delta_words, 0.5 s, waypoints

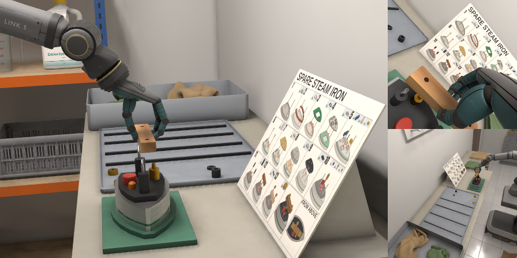R -106 285 1136, 0 100 1, 98 0 18, 23, tips 13 21 104, 18 56 105, 4 57 105. Base. Camera 467, -1 24 97, 100 4 0

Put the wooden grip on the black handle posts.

R left 14 down 5 away 2 tipaway 0 close 14t502519494i499487496m500492497 B500500500
